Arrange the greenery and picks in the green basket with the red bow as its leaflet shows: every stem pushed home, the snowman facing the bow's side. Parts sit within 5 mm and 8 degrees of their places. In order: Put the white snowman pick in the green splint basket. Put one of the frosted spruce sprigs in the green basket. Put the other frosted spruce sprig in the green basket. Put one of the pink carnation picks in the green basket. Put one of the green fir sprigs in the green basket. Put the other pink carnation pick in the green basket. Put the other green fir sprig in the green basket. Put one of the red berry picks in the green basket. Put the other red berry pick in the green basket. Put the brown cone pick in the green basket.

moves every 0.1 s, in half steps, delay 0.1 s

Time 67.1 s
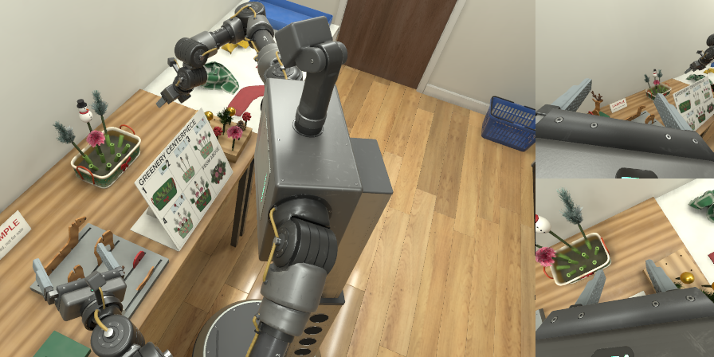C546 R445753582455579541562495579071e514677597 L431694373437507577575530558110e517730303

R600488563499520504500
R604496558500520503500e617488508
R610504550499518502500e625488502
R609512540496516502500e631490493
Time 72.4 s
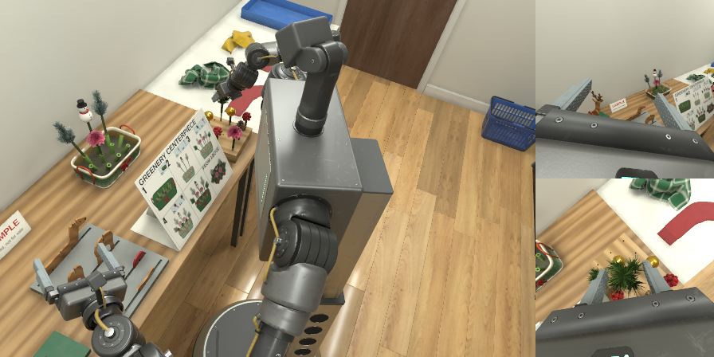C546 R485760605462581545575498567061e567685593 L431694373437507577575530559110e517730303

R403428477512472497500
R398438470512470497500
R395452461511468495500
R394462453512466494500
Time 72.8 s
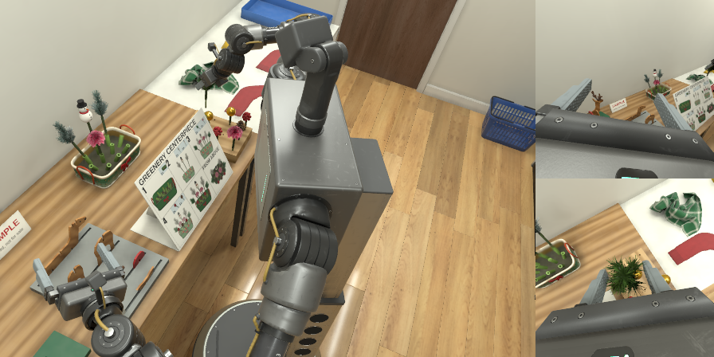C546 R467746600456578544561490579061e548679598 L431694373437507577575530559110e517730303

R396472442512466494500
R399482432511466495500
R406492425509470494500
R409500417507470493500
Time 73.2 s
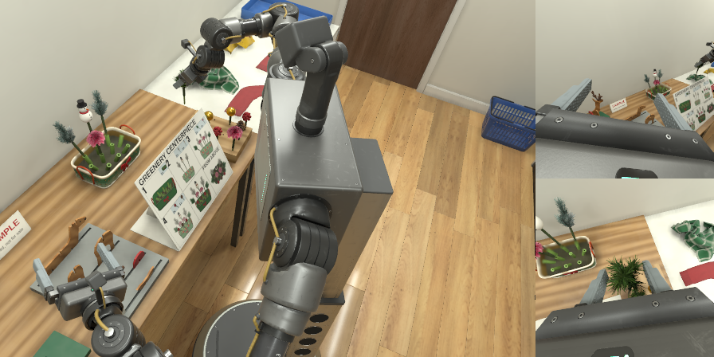C546 R449742591450577540544483588061e531676600 L431694373437507577575530559110e517730303

R415506413507472490500
R419512411505474489500e372484469
R422518406505474489500
R424520408507476490500
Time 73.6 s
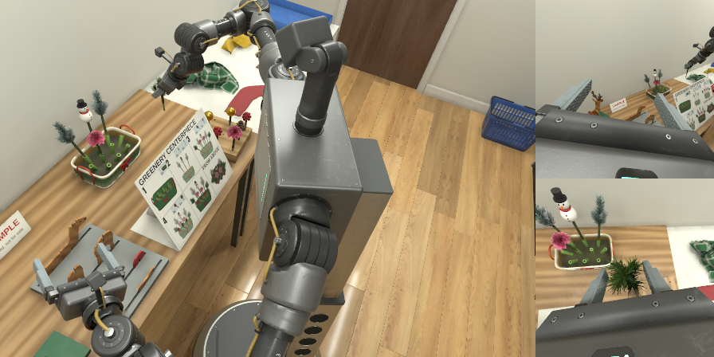C546 R432743574448579533525477594061e507674596 L431694373437507577575530559110e517730303

R426526407507476490500
R428526408505478489500
R428530408507478487500
R427532410507478487500
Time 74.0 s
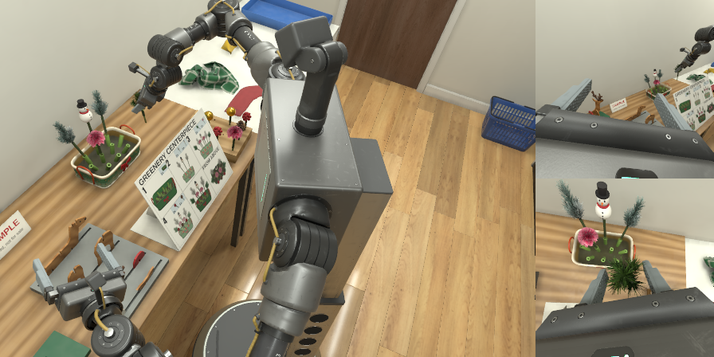C546 R418747557449581529508471595061e484672586 L431694373437507577575530559110e517730303

R425534413507480487500e403504422
R422534416507480487500
R420534420507480487500
R419538424507480487500
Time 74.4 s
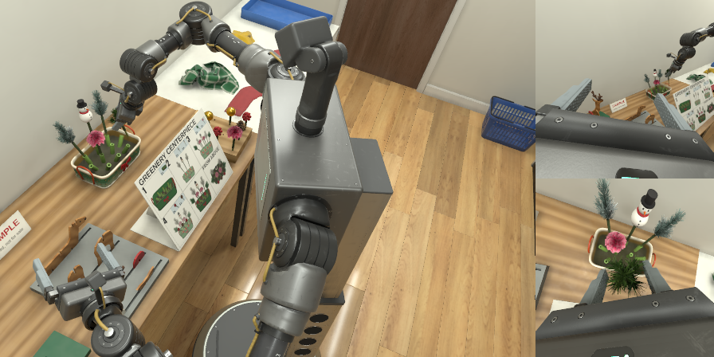C546 R401755538453584526491466594061e462674566 L431694373437507577575530559110e517730303

R417540427508482489500
R415544433509482487500
R416548439509482487500
R418552446507484487500
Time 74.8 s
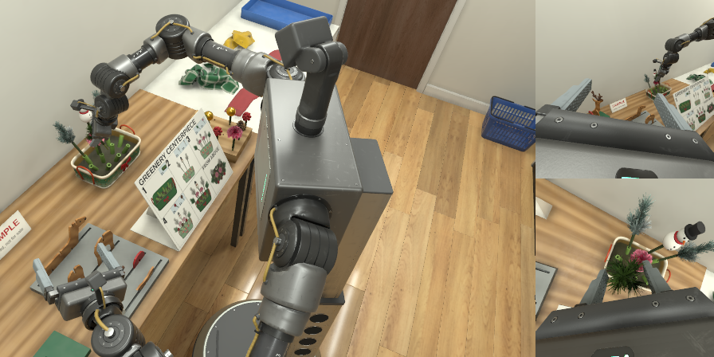C546 R387762526457587525478463590061e452678552 L431694373437507577575530559110e517730303

R432556458507488490500
R450554474505490494500
R471546489504494495500
R487530501
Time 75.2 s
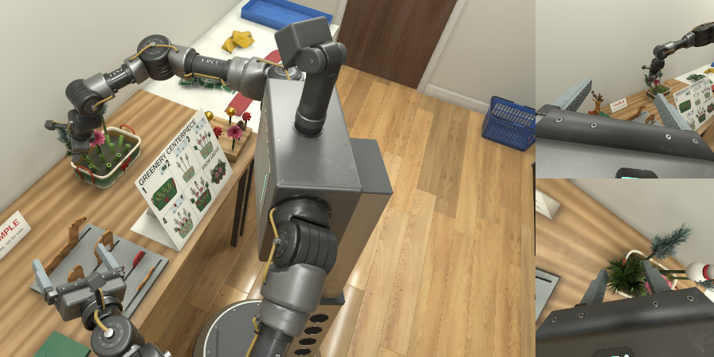C546 R373773517462589525466461586061e444686531 L431694373437507577575530559110e517730303

R496516505
hold
hold
hold
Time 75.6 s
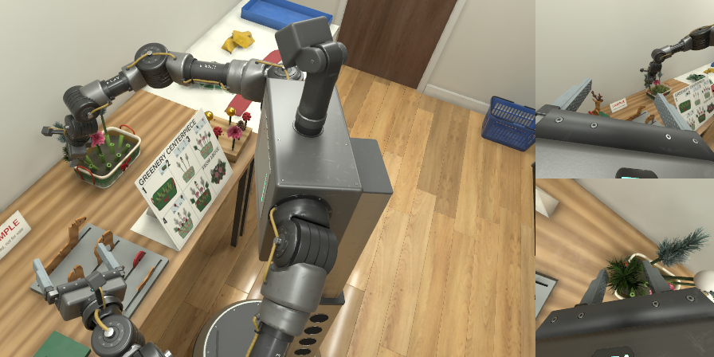C546 R372777517462589525466461586061e443687530 L431694373437507577575530559110e517730303

hold
R502502501
R504504505
R504508508
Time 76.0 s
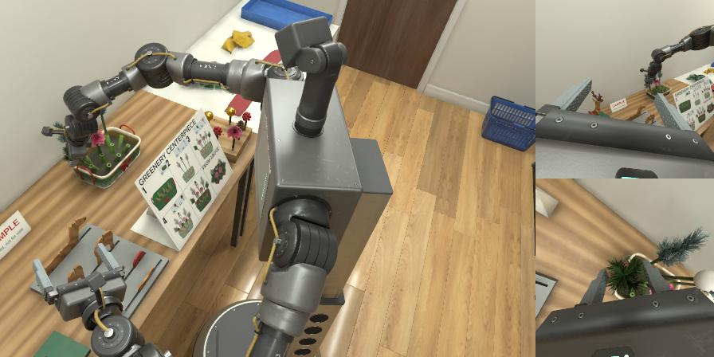C546 R372777517462589525466461586061e444687530 L431694373437507577575530559110e517730303

R503510507
R503510507
R501510506502500501500
R503510507
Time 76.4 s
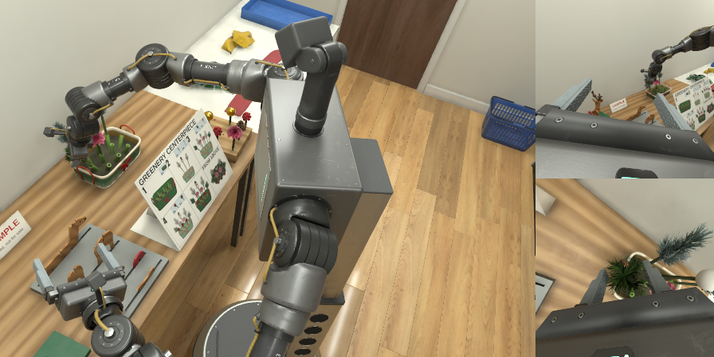C546 R372779519462589525466461586061e444689531 L431694373437507577575530559110e517730303

R504510505
R503510507
R501510508
R503510507
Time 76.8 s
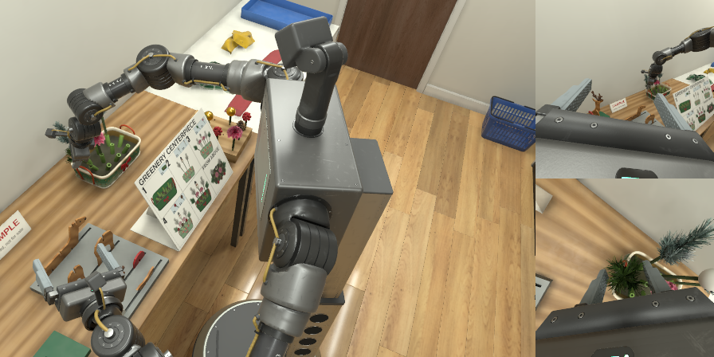C546 R373780519462589525466461586061e444690532 L431694373437507577575530559110e517730303

R503510507
R503510507
R503510507
R503510507
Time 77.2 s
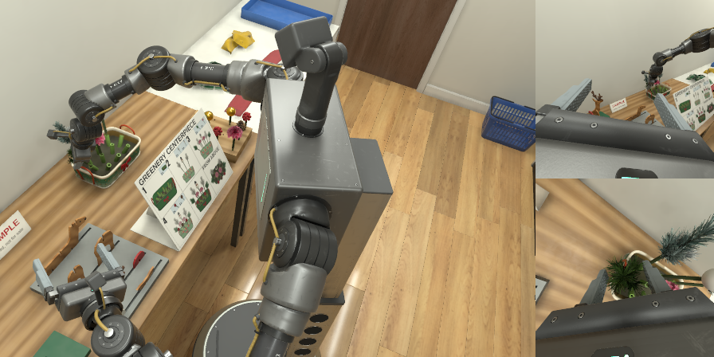C546 R373783521462589525466461586061e445691532 L431694373437507577575530559110e517730303

R503510507
R503510507
R503510507
R501510508
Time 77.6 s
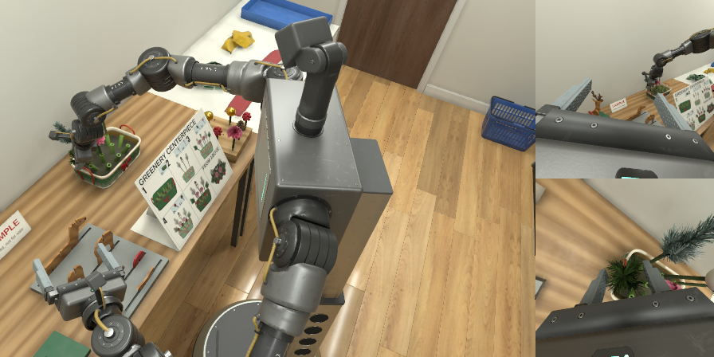C546 R374785522462589525466461585061e445692533 L431694373437507577575530559110e517730303

R501510508
R503510507
R503508507
R502506504
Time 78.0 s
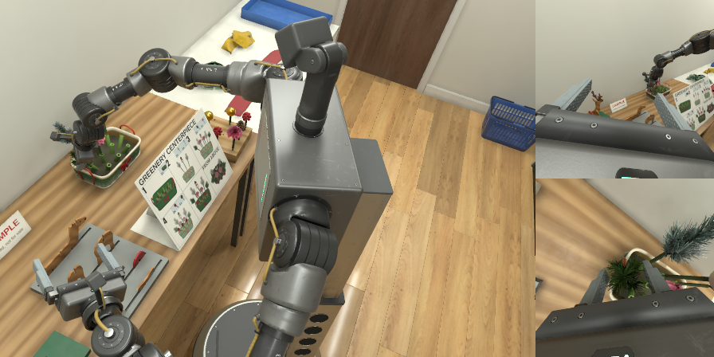C546 R374786523462589525466461586061e445693533 L431694373437507577575530559110e517730303

hold
R500504503
hold
hold
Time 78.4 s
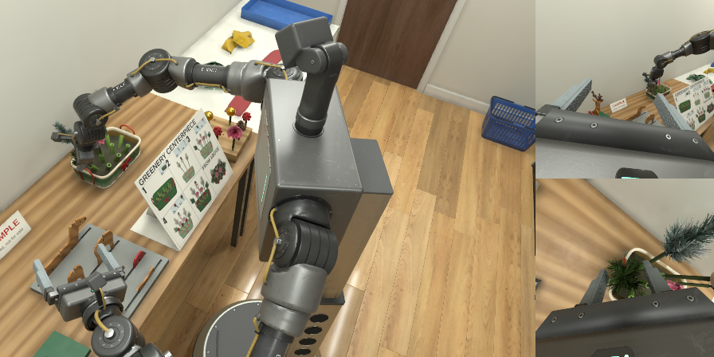C546 R374787523462589526466461585061e446694533 L431694373437507577575530559110e517730303

R499500502
hold
hold
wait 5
R500500500500500500514
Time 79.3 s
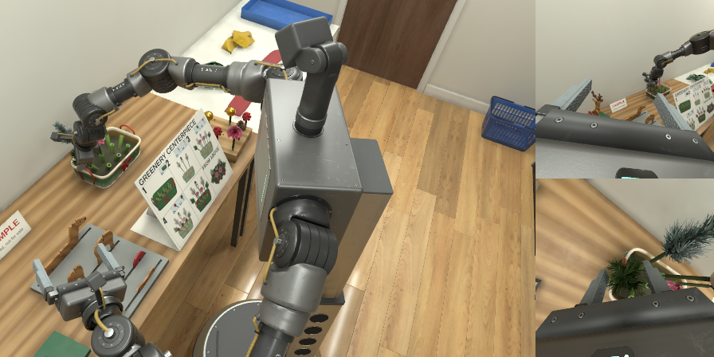C546 R374787523462589525466461586061e445694533 L431694373437507577575530559110e517730303

hold
hold
R500500500
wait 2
R507488497
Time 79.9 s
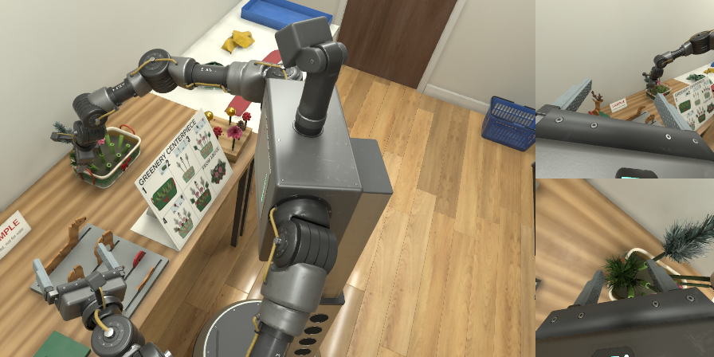C546 R374787523462589525466461586075e446694533 L431694373437507577575530559110e517730303

R514476498499498502500
R529458504496498505500
R549448514493496507500
R567442526489496512500
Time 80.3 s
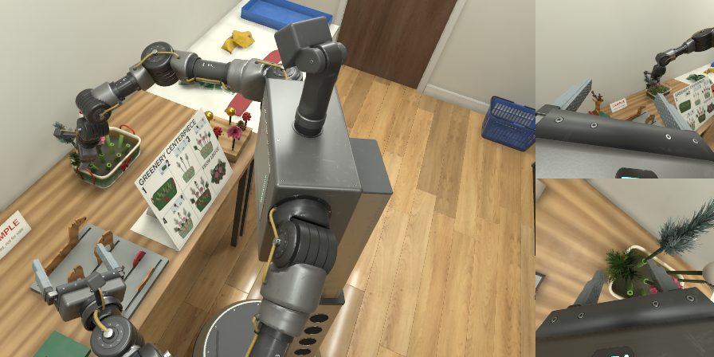C546 R377782523460588524466461586075e447691538 L431694373437507577575530559110e517730303

R582446540487496515500
R590452550484496515500
R592454557484496515500
R591454558484498515500
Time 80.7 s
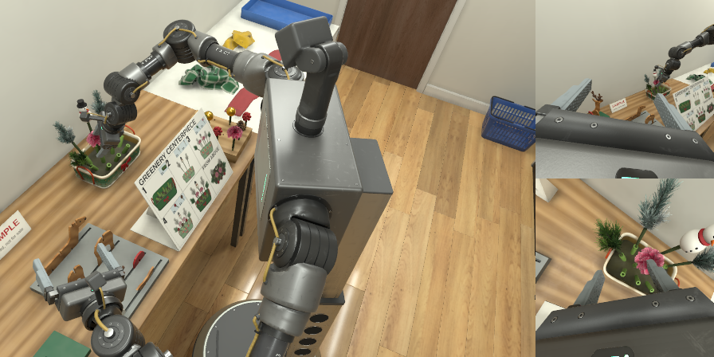C546 R395770532450585514467466588075e463683567 L431694373437507577575530558110e517730303

R590454560484498515500
R590454560484498515500
R589452562484498515500
R588450559484500515500
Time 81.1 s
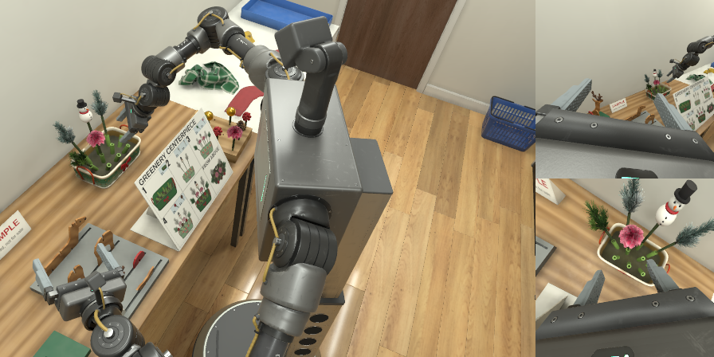C546 R412761543441580505469472591075e488680587 L431694373437507577575530558110e517730303

R588448559485500514497
R588448559485500514500
R589450557486502512496
R594456558487504511500
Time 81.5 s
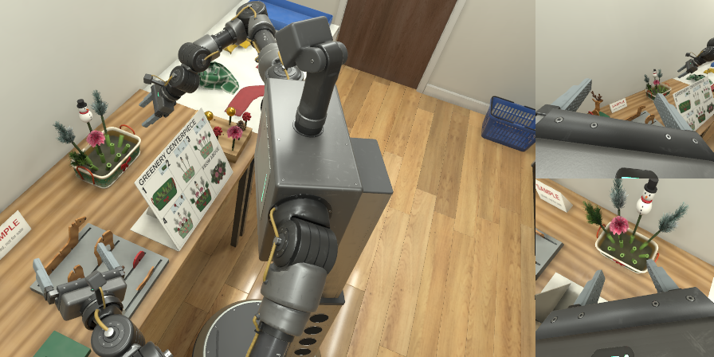C546 R429751555434575498472478594071e518677598 L431694373437507577575530558110e517730303

R598460556488504506500e662488509
R602470554489506502500e656492499
R604480551490506500500e651494489
R608494549491506496500e641492476
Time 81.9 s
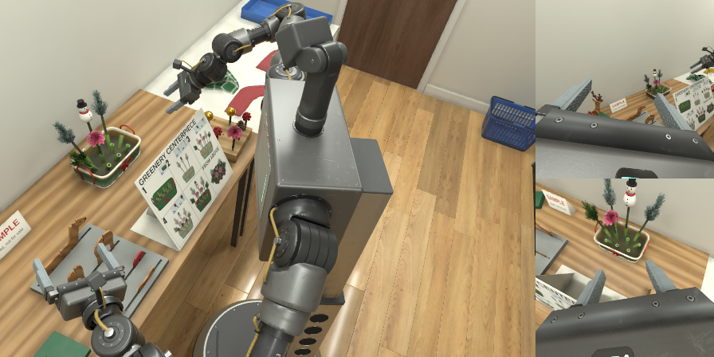C546 R449745565432573495476484596071e548675598 L431694373437507577575530558110e517730303

R609504544492508494497
R611516541493508490500
R613526538494508488500
R613536535493508485500e588484460
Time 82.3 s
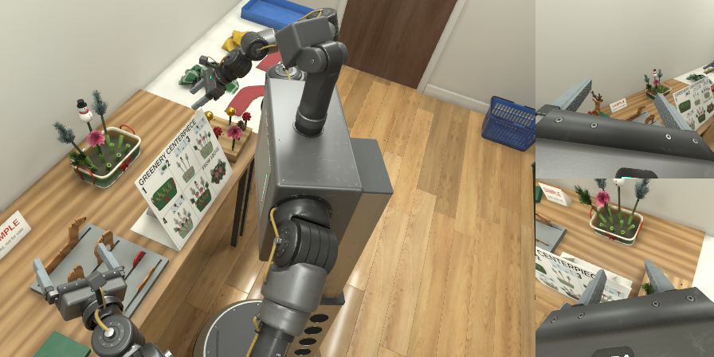C546 R467747572434575495480490597068e567673594 L431694373437507577575530558110e517730303

R610544533495510484500e581488460
R607552530496508482500e563494464
R606560527496508482500
R600568526494506481500
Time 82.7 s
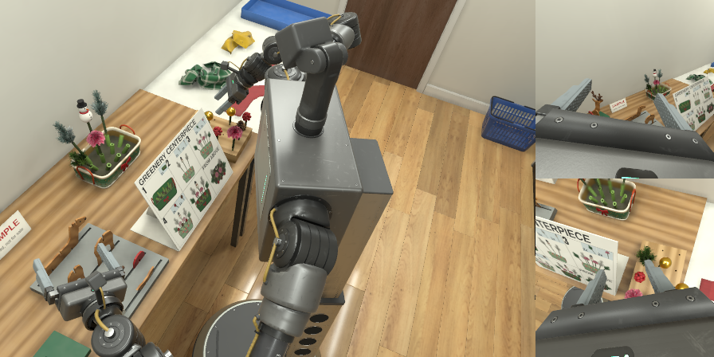C546 R491757579444582495485495599068e585670584 L431694373437507577575530559110e517730303

R591574521496506482500
R571574517496506485500
R547566510498504489500
R525552506499502492500e498526503
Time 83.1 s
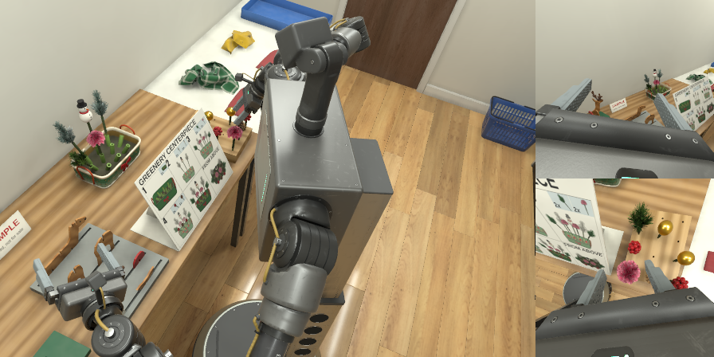C546 R504769582451587495489499599068e589671582 L431694373437507577575530558110e517730303

R508534503
R500518500
hold
hold
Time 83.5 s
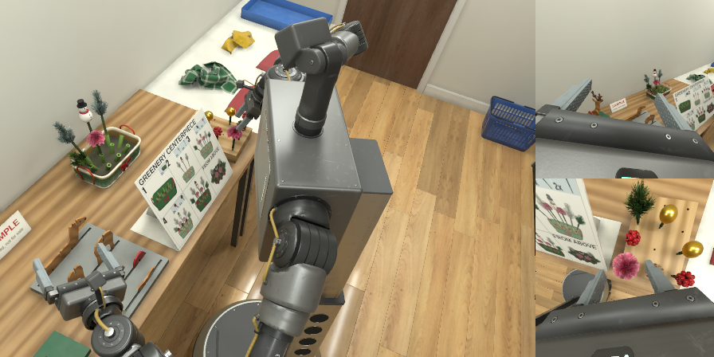C546 R506775582453588495489500599068e588675582 L431694373437507577575530559110e517731303

hold
R497510500
R493522500
R487542498500502500500
R484556495
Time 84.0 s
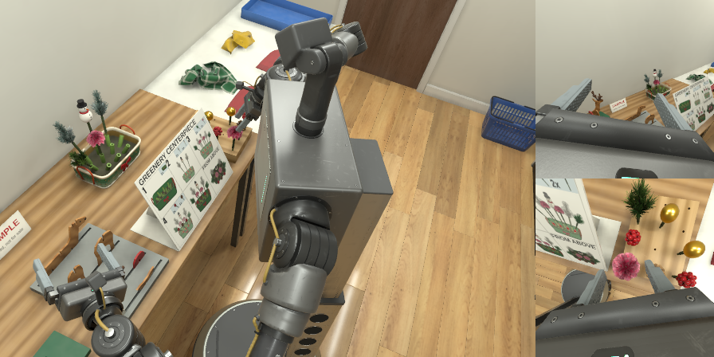C546 R506777582453588495489500599068e587677583 L431694373437507577575530559110e517731303

R486558495
R490548497e485542504
R493534500e490534500
R494524498
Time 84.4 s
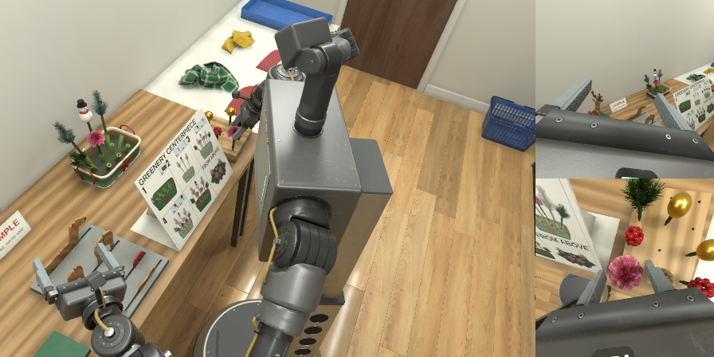C546 R503788582453588495490500599068e583687585 L431694373437507577575530558110e517730303

R497512498
hold
hold
R502500501500500500481
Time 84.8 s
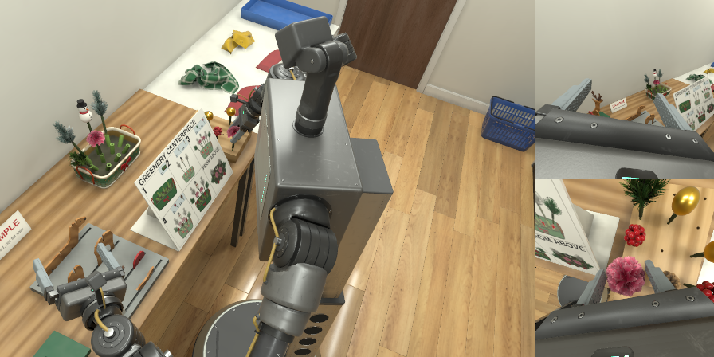C546 R502791582453588495490500599068e583688585 L431694373437507577575530559110e517730303

hold
hold
hold
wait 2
R498488499
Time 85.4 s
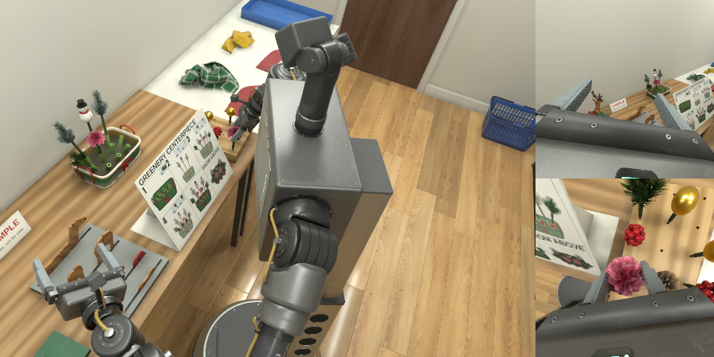C546 R502791582453588495490500599053e583688585 L431694373437507577575530559110e517730303

R498474499
R500458500
R501450498
R500446500
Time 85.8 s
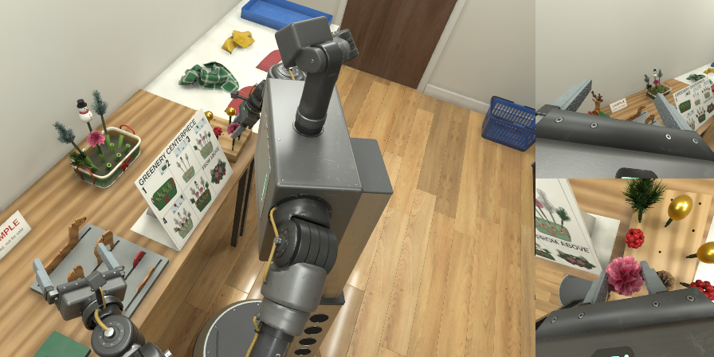C546 R502784582453588495490500599053e584683585 L431694373437507577575530559110e517730303

R498444499
R493436503e511462495
R488428503500502500500e507458497
R473416510499504502500
